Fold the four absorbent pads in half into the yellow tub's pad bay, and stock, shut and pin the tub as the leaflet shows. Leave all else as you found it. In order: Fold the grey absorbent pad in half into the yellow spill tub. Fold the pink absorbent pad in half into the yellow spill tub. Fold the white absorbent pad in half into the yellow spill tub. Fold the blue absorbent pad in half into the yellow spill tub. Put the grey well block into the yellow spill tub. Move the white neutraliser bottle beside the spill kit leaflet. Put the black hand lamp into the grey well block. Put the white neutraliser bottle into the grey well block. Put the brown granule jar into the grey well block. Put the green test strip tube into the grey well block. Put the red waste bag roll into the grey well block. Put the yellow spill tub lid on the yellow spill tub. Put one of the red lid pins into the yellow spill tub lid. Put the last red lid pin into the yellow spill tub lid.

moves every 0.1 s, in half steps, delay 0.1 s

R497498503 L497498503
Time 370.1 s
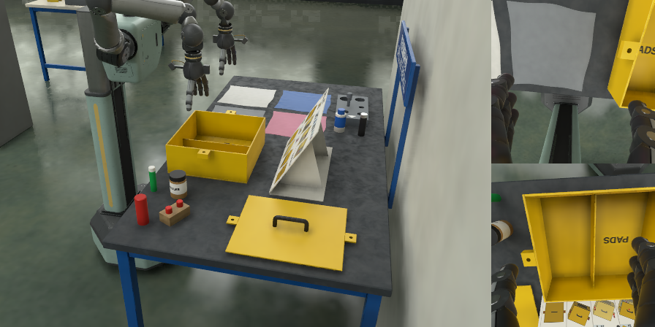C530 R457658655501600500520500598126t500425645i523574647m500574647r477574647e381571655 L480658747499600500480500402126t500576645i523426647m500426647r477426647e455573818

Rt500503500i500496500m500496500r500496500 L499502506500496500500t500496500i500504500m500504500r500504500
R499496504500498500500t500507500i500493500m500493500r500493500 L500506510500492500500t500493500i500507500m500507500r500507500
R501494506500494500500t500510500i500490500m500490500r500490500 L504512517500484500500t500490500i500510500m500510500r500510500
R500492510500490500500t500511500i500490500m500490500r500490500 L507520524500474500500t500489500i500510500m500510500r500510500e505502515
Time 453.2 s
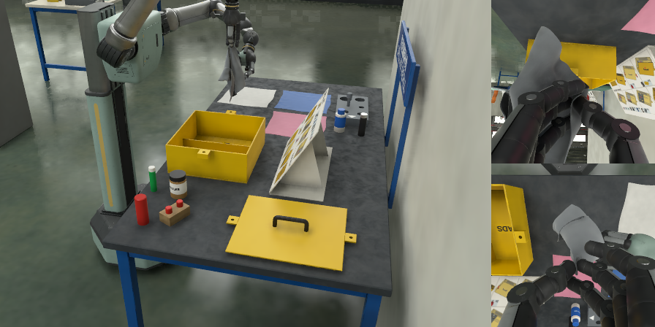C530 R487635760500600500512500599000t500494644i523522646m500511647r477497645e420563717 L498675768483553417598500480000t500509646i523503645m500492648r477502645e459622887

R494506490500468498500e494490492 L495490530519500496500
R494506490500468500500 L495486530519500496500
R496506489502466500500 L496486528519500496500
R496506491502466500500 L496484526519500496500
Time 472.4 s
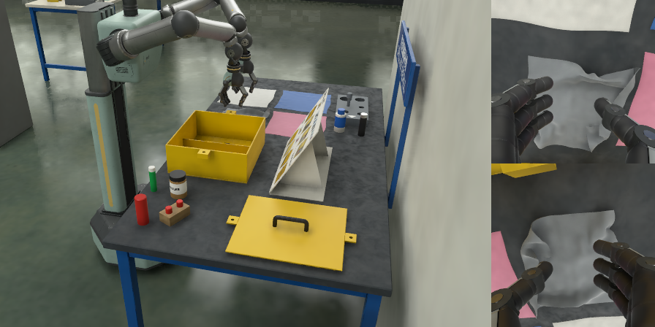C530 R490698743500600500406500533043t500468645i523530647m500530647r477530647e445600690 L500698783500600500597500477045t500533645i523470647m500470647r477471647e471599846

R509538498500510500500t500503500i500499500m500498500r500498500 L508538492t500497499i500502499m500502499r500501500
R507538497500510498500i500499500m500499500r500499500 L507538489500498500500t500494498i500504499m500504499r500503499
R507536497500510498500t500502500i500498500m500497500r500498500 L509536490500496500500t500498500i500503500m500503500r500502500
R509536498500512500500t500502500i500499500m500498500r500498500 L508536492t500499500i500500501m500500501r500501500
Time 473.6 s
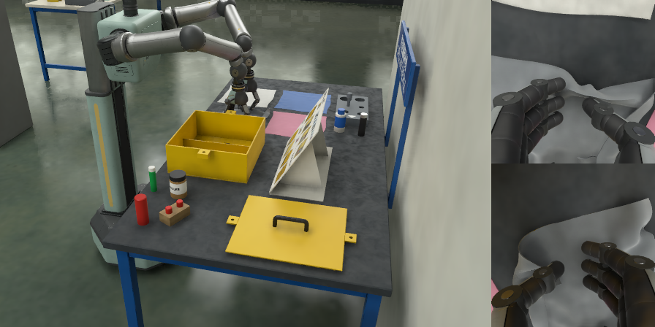C530 R494718743499600500412499548019t500481644i523518646m500517646r477518646e450613693 L505719779500600500598500479020t500520644i523482646m500482646r477482646e476612839

R498514500i500499500m500501500 L498512500t500498500i500502500m500502500r500501500
R498512500i500499500 L498510500t500496499i500503499m500502499r500502500e502506492
R498506500 L498508500e501504494
R498504502 L498506500t500498500e501504494
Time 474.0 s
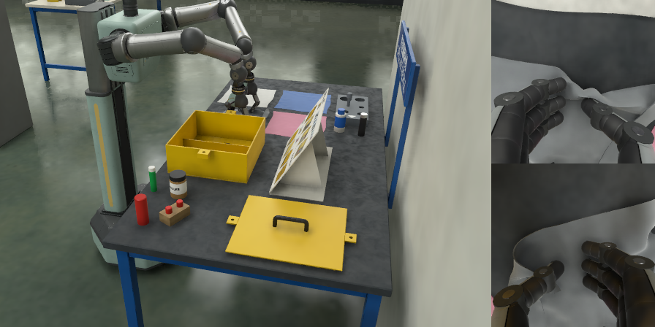C530 R495722742499600500412499548019t500480645i523518646m500518647r477518646e450615693 L505722779500600500598500479016t500518644i523484646m500484647r477483646e477614839

L498502500500498500500e501502496
Lt500501501i500499501
Rr500501500 Lm500500501
Lt500501501
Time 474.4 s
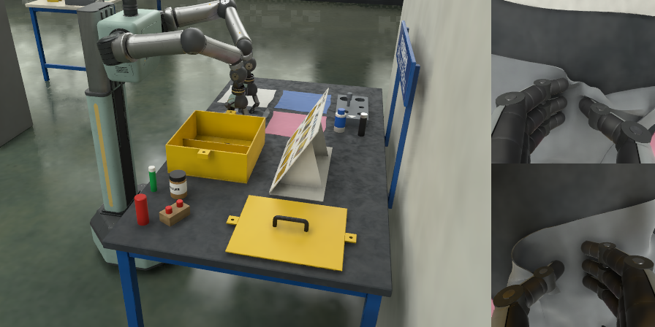C530 R495722742500600500412500548019t500481645i523518646m500518647r477518646e450616693 L505723779500600500598500480013t500516644i523486646m500485646r477484646e477614838

Rt500499500 Lr500499500
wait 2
R498500500t500495500i500504500m500504500r500505501 Lt500506502i500494502m500494502r500494502
R502500498t500491500i500507500m500509500r500510501 L502500500t500527506i500473505m500473505r500475505
R503500497t500486500i500510500m500514500r500515500 L504502499t500548502i500458504m500454502r500461503
R503500497t500482499i500511500m500517500r500519500 L502504500t500550499i500452500m500457501r500458501
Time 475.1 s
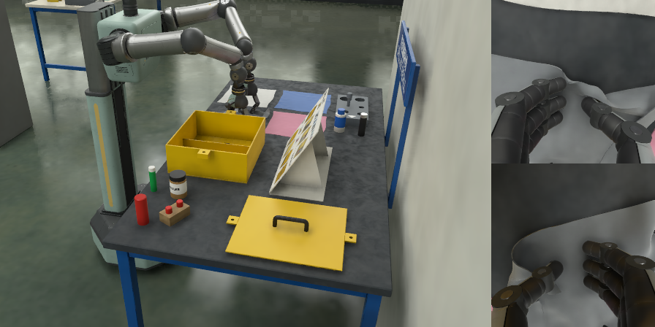C530 R495722742500600500412499548025t500478645i523521646m500520646r477520646e450616693 L505723779500600500598500480023t500522647i523480648m500482648r477478648e477614838

R503500497t500479499i500512500m500513500r500521499 L498508502t500543492i500451493m500457495r500458494
R505500497t500476498i500512500m500514499r500521498 L498510502t500531490i500454489m500465491r500470493
R503500497t500477498i500513500m500515499r500520498 L500508502t500512496i500461487m500485496r500487497
R502500498t500488500i500517500m500518499r500516499 L504500501t500501500i500478490m500498499r500498500
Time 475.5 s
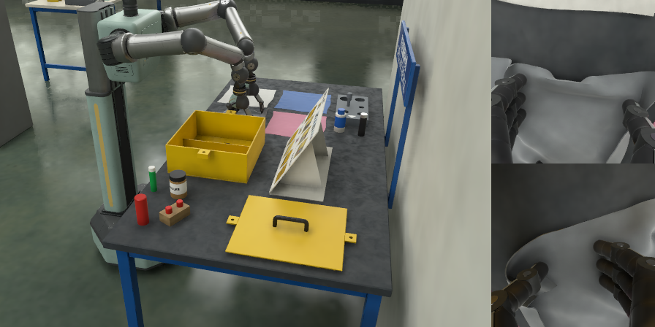C530 R496722741499600500412499548060t500458644i523533646m500536646r477541646e451616693 L506723779500600501598501480124t500572645i523431647m500431647r477431647e477614837

R502498498t500495501i500521500m500514500r500505501 L504498499t500496502i500504501r500504501
R503498497t500497502i500524499m500508501r500502502 L504498499t500496502i500515507
R503500495t500495502i500523498m500506501r500502502 L504498499i500516507m500502501
R503500497t500492501i500510500m500507501r500506501 L504498499i500510504
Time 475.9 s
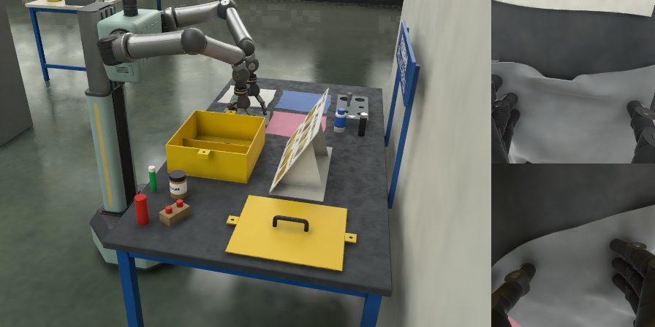C530 R497722741499600500412499548089t500446644i523553647m500554646r477554646e451616694 L508723779500600500598500480126t500573644i523420643m500428646r477429646e477615836

R503498497t500489500i500504500m500509500r500509500 L502498498
R505500497t500487499i500503501m500510500r500513499 L502498498
R505500497t500482498i500506501m500510500r500512500 L504500499
R503500497t500484498r500507500 L507500497
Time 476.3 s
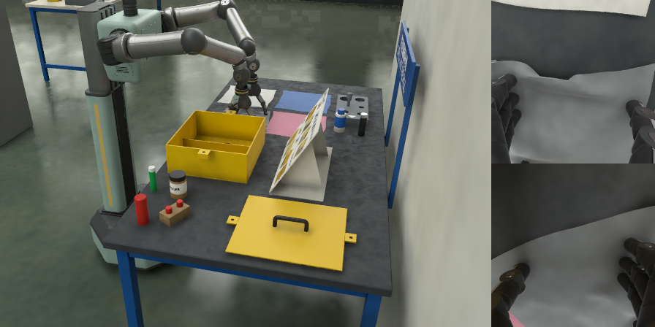C530 R498722740500600500412499548108t500438645i523565646m500563647r477563647e451616694 L509723778500600500598500480126t500572645i523429646m500429647r477429646e477615836

R505500495t500490498m500504500r500503500
R505500497t500500501 L504500499
R503498497 L504498499
R503498497t500504501 L504500499t500501499
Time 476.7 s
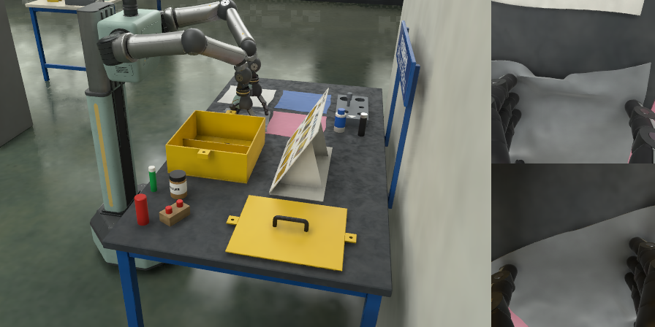C530 R500722740499600500412499548126t500424644i523571647m500571647r477571647e451617694 L510723778500600500598500480125t500572645i523429646m500429647r477429646e477615835

R503498497 L506500499
R503500497t500503501 L506498499
R505500497 L504500499
R503498497 L502500498
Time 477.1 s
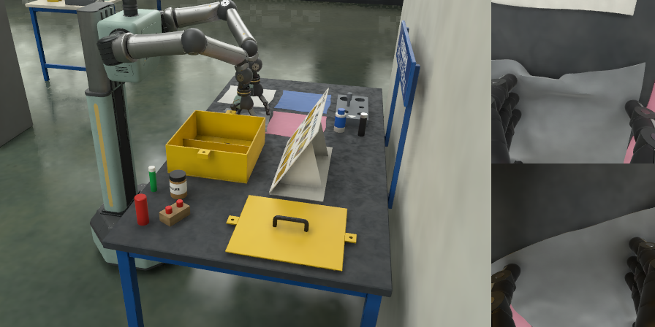C530 R501722739500600500412500548125t500428645i523571647m500571647r477571647e451617694 L512723778500600500598500480125t500572645i523429646m500429647r477429646e477615834

R503500497 L504498499
R505500495500500500500t500499500 L506498499
R505500497 L504498499
R505500497t500497499 L505500497
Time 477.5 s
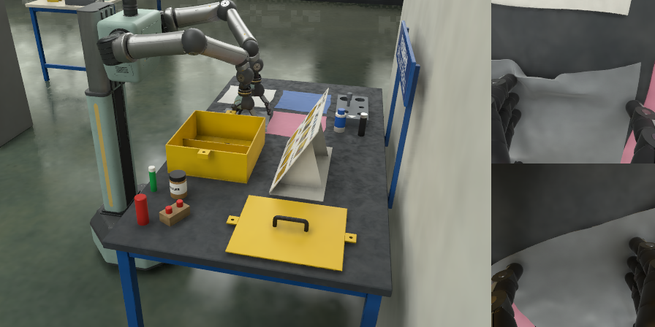C530 R502722738500600500412500548123t500430646i523571647m500571647r477571647e451617695 L513723777500600500598500480126t500572645i523429646m500429647r477429646e477615833

R503500497 L505498497
R503500497 L504498499
R503500497t500497499 L504498499
R505500497 L504500499
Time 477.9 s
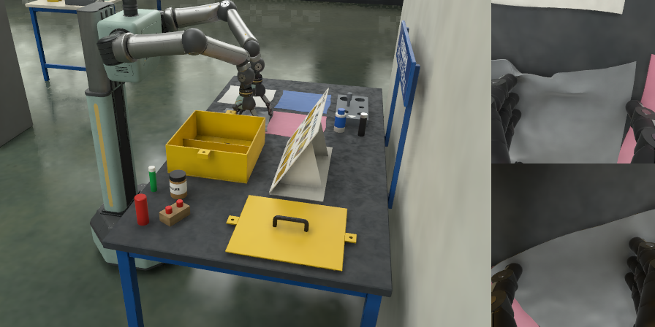C530 R503722738500600500412500548124t500429646i523571647m500571647r477571647e451617695 L514723777500600500598500480126t500572645i523429646m500429647r477429646e478616832

R505500497t500497499 L504498499
R503500497 L504498499
R503500497t500498499 L504498499
R503500497 L502498498
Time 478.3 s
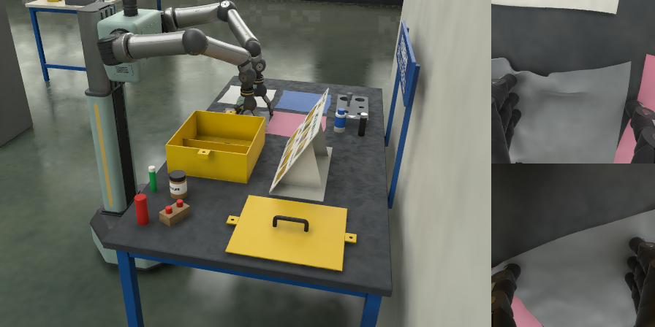C530 R505722737500600500412500548125t500428645i523571647m500571647r477571647e451617695 L516723777500600500598500480126t500572645i523429646m500429646r477429646e478616832

R503500497 L504498499
R503500497 L504500499
R503498497 L502500498
hold
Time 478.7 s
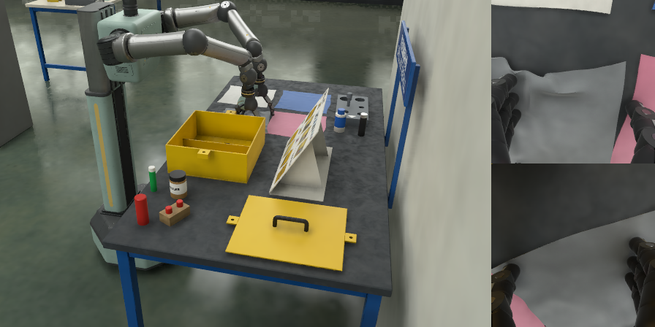C530 R506722737500600500412500548126t500427645i523571647m500571647r477571647e451617696 L517723777500600500598500480126t500572645i523429646m500429646r477429646e478616831

hold
Rt500500499 L498498500
Rt500501500 Lt500499500i500501500r500501500
R498496500t500505501i500497500m500496500r500496500 L498496500t500495500i500505500m500504500r500505500
R498492500t500508501i500493500m500493500r500492500 L498492500t500492500i500508500m500508500r500508500
R498484500t500511501i500490500m500490500r500490500 L498482502t500490500i500510500m500510500r500510500
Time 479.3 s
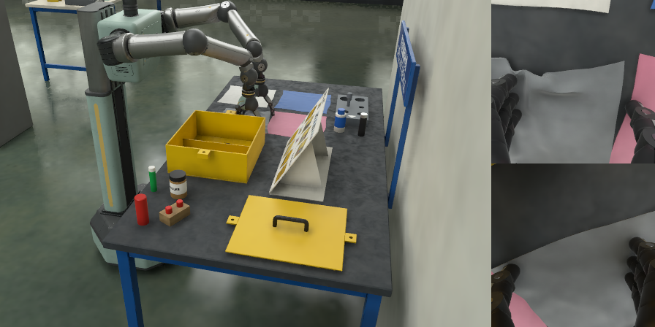C530 R506722736500600500412500548124t500428644i523570647m500570647r477570647e451617696 L517723776500600500598500480123t500571645i523430646m500430647r477431646e478616830

R496474501t500511500i500490500m500490500r500490500 L496474501t500490500i500511500m500511500r500511500
R493472503500496500500t500508500i500490500m500489500r500490500 L491472502t500492500i500511500m500511500r500511500
R488476506500490500500t500506500i500489500m500489500r500489500 L483476504500498500500t500494500i500511500m500511500r500511500
R484484509500484500500t500506500i500489500m500489500r500488500 L474484504t500494500i500511500m500511500r500511500
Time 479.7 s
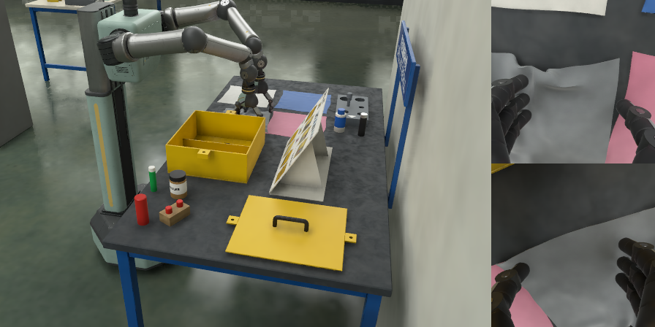C530 R506718736500600500412500547100t500440645i523558647m500558647r477557647e451615695 L517719777500600500598500480099t500560645i523443646m500443647r477444646e477613832

R481492512500480500500t500506500i500489500m500489500r500488500 L470492505500496500500t500494500i500511500m500511500r500511500
R481496512500478500500t500507500i500490500m500490500r500495500 L466496505500496500500t500492500i500506500m500505500r500506500
R481496512500478500500t500508500i500496500m500495500r500495500 L466496507500496500500t500491500i500505500m500505500r500505500
R479496512500478500500t500509500i500496500m500496500r500496500 L466498507500496500500t500490500i500504500m500504500r500503500
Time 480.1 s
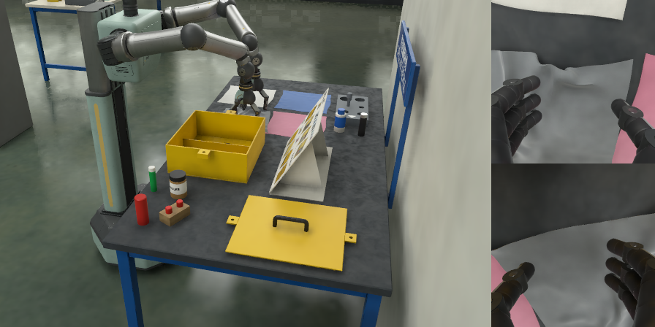C530 R502716739500600500406500534081t500445645i523545647m500545647r477545647e450612695 L511717778500600500598500483081t500554645i523455646m500455647r477456646e477612836

R479498512500478500500t500510500m500498500 L466498507500496500500t500501500i500501500m500501500r500501500
R481502512500480500500t500501500i500497500m500497500r500498500 L470500504500496500500t500498500i500504500m500503500r500504500
R484506509500484500500i500499500m500499500e500496508 L475506502t500501500i500501500m500502500r500501500
R490512506500490500500t500501500 L483512502t500496499e500504498
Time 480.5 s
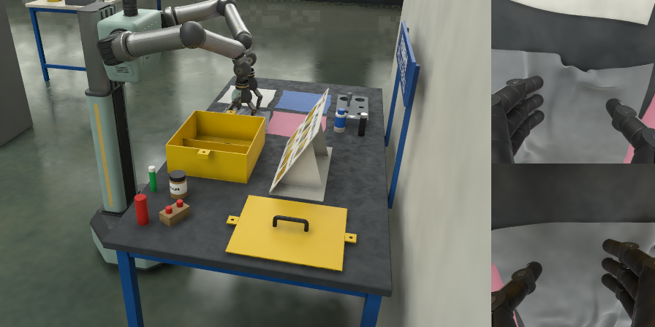C530 R498716741500600500402500518069t500454646i523542647m500541647r477541647e450610695 L504717779501600500599499486074t500549645i523458646m500457647r477458646e476611840

R495514503t500504500 L491514502t500495500
R496514499 L498514502
R496514499t500499500 L498516500t500498500i500501500m500501500r500501500
R498514500t500502500i500498500m500498500r500498500 L498514500t500495500i500503500m500503500r500503500
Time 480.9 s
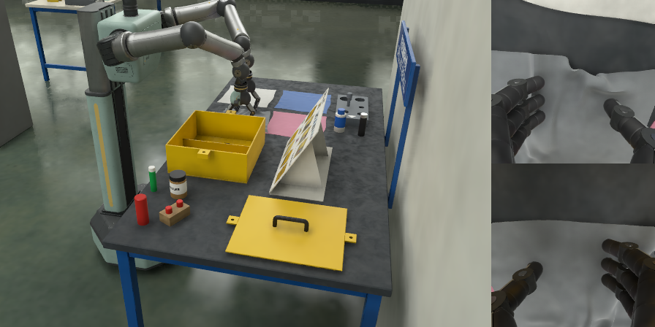C530 R497719742500600500401500514067t500455646i523541647m500541647r477541647e450611696 L502720779500600500599500486068t500545645i523459646m500459647r477459646e476612840

R498512500i500500499m500501500r500499500 L498512500t500499500i500500501m500501500r500500501
R498510500i500499500m500499500 L498510500t500499500i500499500m500499500r500499500
R498506500t500505499i500497500m500497500r500497500 L498506500
Rt500501499i500501500m500501500r500501500
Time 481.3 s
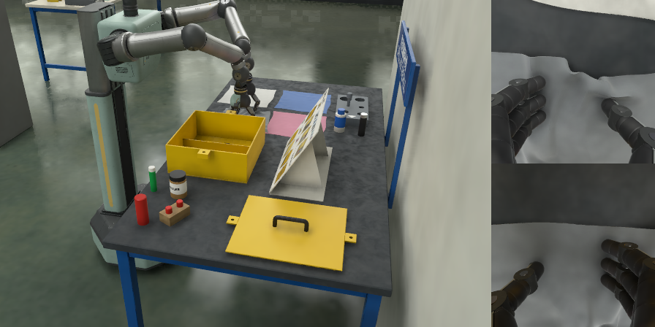C530 R497722742500600500401500514066t500456646i523540647m500540647r477540647e451613696 L502723779500600500599500486065t500543645i523460647m500460647r477460647e477614840

Ri500501500
hold
hold
Rt500501500 Li500501500m500499500
Rt500504500i500496500m500496500r500496500 Lt500496500i500504500m500504500r500504500
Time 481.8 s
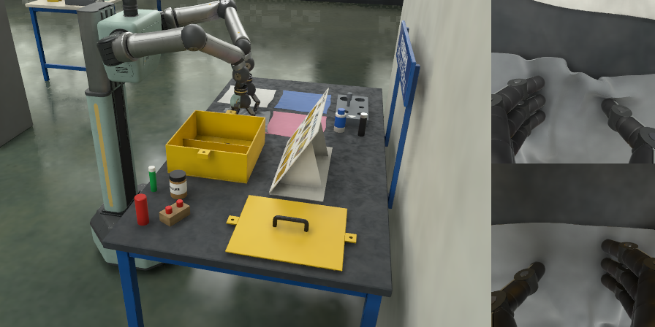C530 R497722742500600500401500514065t500458645i523540647m500540647r477541647e451613696 L503723779500600500599500486065t500543645i523459646m500460646r477460646e477614840

Rt500505500i500495500m500495500r500495500 L498498502t500495500i500505500m500505500r500505500
Rt500505500 Li500505500
Rt500505500i500495500m500495500r500495500 Lt500495500i500505500m500505500r500505500
Rt500505500i500495500m500495500r500495500 Lt500495500i500505500m500505500r500505500
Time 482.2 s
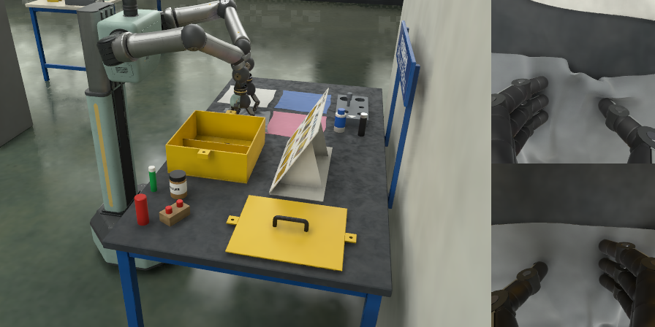C530 R497722742499600500401499514058t500462645i523537647m500537647r477538647e451613696 L502723779500600500599500486057t500539645i523464646m500464647r477464646e477614840

Rt500505500i500495500m500495500r500495500 Lt500495500i500505500m500505500r500505500
Rt500505500i500495500m500495500r500495500 Lt500495500i500505500m500505500r500505500
R500500500500500498500t500505500i500495500m500495500r500495500 Lt500495500i500505500m500505500r500505500
Rt500505500i500495500m500495500r500495500 Lt500495500i500505500m500505500r500505500
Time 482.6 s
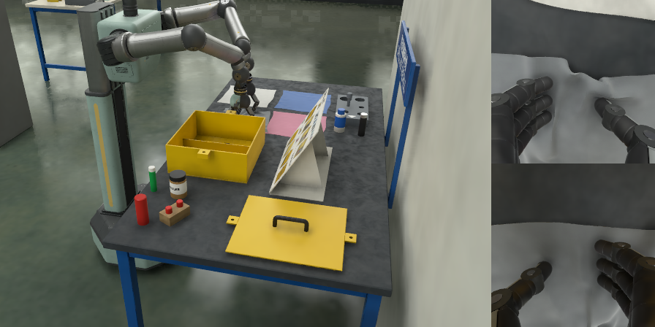C530 R497722742499600500401499514050t500466645i523532647m500535647r477536647e451613696 L502723779500600500599500486047t500534645i523469647m500469647r477468646e477614840

Rt500505500i500494500m500494500r500495500 Lt500494500i500505500m500505500r500505500
Rt500505500i500494500r500494500 Lt500494500i500505500m500505500r500505500
Rt500505500i500494500m500494500 L498500500t500494500i500505500m500505500r500505500
Rt500505500i500494500m500494500r500494500 Lt500494500i500505500m500505500r500505500
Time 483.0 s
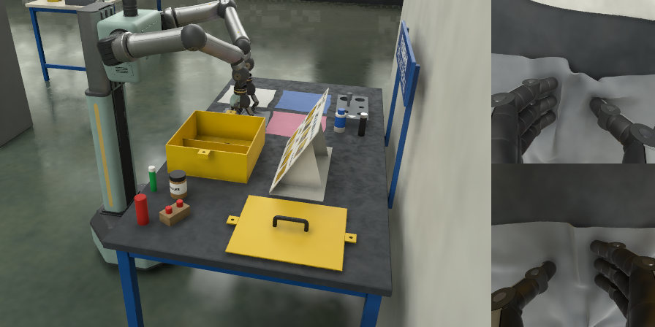C530 R497722742499600500401499514042t500472645i523527647m500532647r477532647e451613696 L502723779500600500599500486036t500528645i523475647m500474647r477473646e477614840

Rt500505500i500494499m500494499r500494499 Lt500494500i500505500m500505500r500505500
Rt500505500i500494499m500493499r500494499 Lt500494500i500505500m500505500r500505500
Rt500505500i500494500r500494500 Lt500494500i500505500m500505500r500505500
Rt500505500i500495500m500494500 Lt500494500i500505500m500505500r500505500
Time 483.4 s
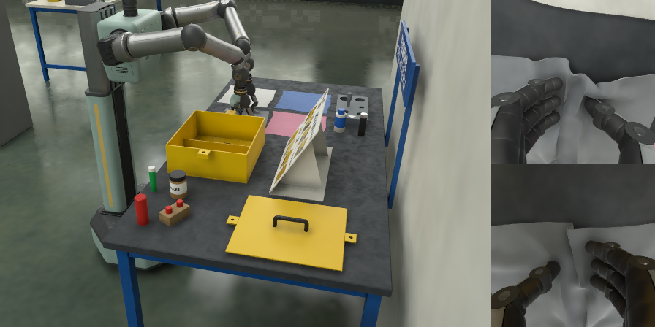C530 R497722742500600500401500514033t500476645i523522646m500527647r477526646e451613696 L502723779500600500599500486025t500522645i523480647m500479647r477478646e477614840

Rt500505500i500495500m500495500r500496500 Lt500494500i500505500m500505500r500505500
Rt500505500i500494500m500495500r500495500 Lt500494500i500505500m500505500r500505500
Rt500505500i500494500m500495500r500494500 Lt500494500i500505500m500505500r500505500
Rt500506500i500494500m500495500 Lt500494500i500505500m500505500r500505500
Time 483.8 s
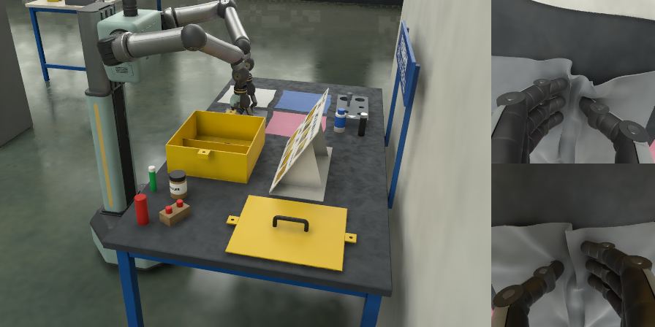C530 R497722742500600500401500514023t500481645i523517647m500521647r477524647e451613696 L502723779500600500599500486013t500515645i523485647m500485647r477483647e477614840

Rt500506500i500494500m500495500r500493500 Lt500494500i500505500m500505500r500506500
Rt500506500i500494499m500495500r500498499 Lt500494500i500505500m500505500r500506500
Rt500506500i500494500m500495500 Lt500494500i500506500m500505500r500507500
Rt500506500i500494500m500495500 Lt500494499i500506500m500506500r500504499
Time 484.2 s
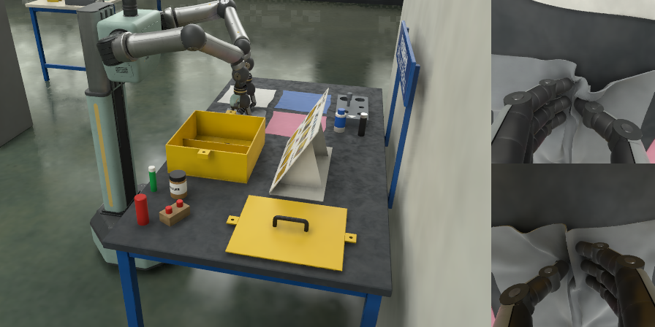C530 R497722742500600500401500514011t500486645i523511647m500516647r477521647e451613696 L502723779500600500599500486003t500510646i523491647m500490647r477486648e477614840

Rt500506500i500494500m500495500 Lt500493499i500506499m500507499r500502498
Rt500507499i500493499m500495500 Lt500493499i500507499m500505499r500501499
Rt500507499i500497499m500495500 Lt500496498i500502499m500504498r500503499
Rt500507499m500494500 Lt500492496i500503498m500507497r500505499
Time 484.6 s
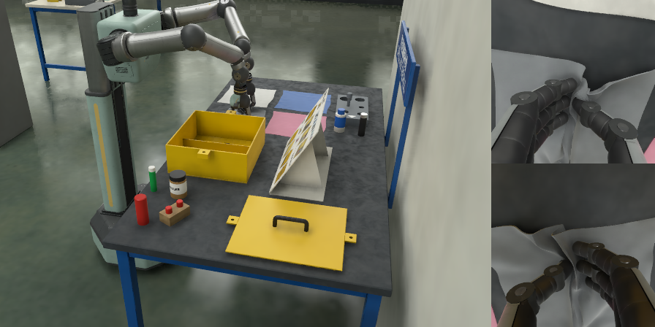C530 R497722742500600500401500514001t500492646i523507648m500511647r477521646e451613696 L502723779500600500599500486001t500508647i523496647m500489648r477488647e477614840

Rt500502499m500493499 Lt500489495i500505498m500509497r500507499
Rt500505498i500496499m500495498r500498500 Li500505498
Rt500508496i500494498m500494497r500496499
Rt500510495i500494498m500493497r500495499 Lr500505498
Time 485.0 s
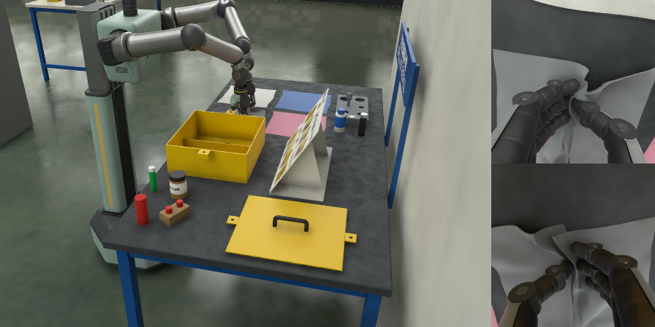C530 R497722742500600500401500514001t500492646i523505647m500511648r477520646e451613696 L502723779500600500599500486000t500507646i523498646m500489648r477490647e477614840

hold
hold
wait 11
R498498500 L498498500
R498492500 L498494500
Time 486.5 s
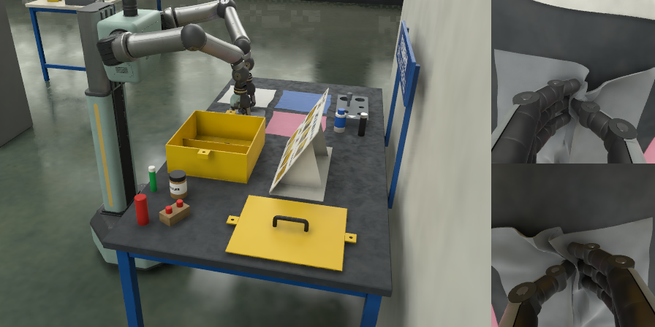C530 R497722742500600500401500514000t500494645i523503646m500512648r477516646e451613696 L502722779500600500599500486000t500506646i523498646m500489648r477491647e477614840

R498486500 L498486500
R498478500 L498476500
R498474502 L498470500m500510496
R496470501 L496468499
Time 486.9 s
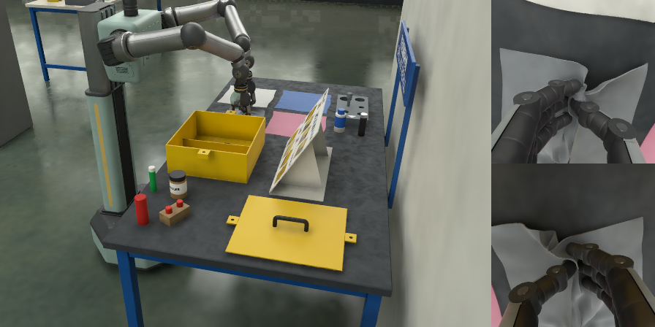C530 R497719742500600500401500514000t500495645i523501645m500512648r477516646e450611696 L503719779500600500599500486000t500506646i523499645m500488649r477493646e476613840

R496460499 L496456501
R496446499 L494444501
R494432501 L492432500
R491424502 L492422500e485456503
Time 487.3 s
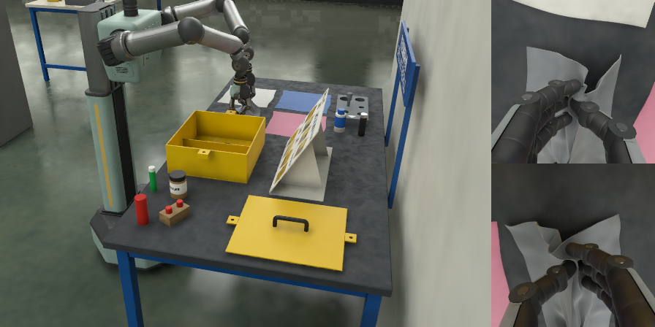C530 R497709742500600500401500514000t500495645i523501645m500512648r477516646e448606695 L502709779500600500599500486000t500505646i523500645m500488649r477493646e475608842

R489420502 L490420500e483452502
R487420503500502500500 L490420500500502500500
R480422506500510502500 L490422500500510502500
R471424510500520502500e480460499 L490424498500518502500e475450494
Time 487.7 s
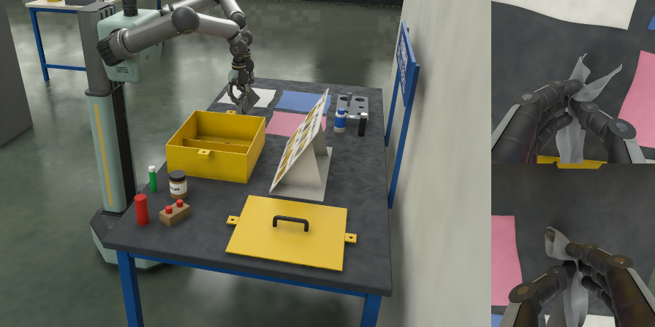C530 R494692743500600500401500515000t500495645i523501645m500512648r477516646e444596693 L500692779501600500599499484000t500505646i523500645m500488649r477494646e471597844

R460440513500528500500e480468496 L491438496502526500500e473444486
R453452516500534500500e480468498 L489450495502534500500e477456484
R453458516500534500500e479466501 L491458494500536500500e484470490
R455460516500534500500e480470499 L493462494500534500500
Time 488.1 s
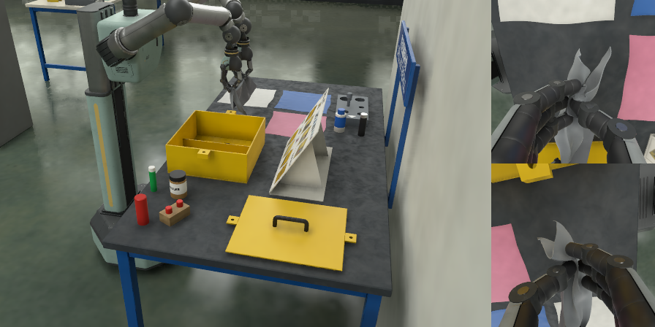C530 R486679746500600500407500536000t500495645i523501645m500512648r477516646e439588692 L498679779500600500593500463000t500505646i523500645m500488649r477494645e465587843

R455460518500536500500e477466503 L491462496500534500500
R453460518500536500500e477468503 L491460496500536500500
R451460518500536502500e482476500 L491458496500536500500
R453460518500536502500e484482496 L491460494500536500500
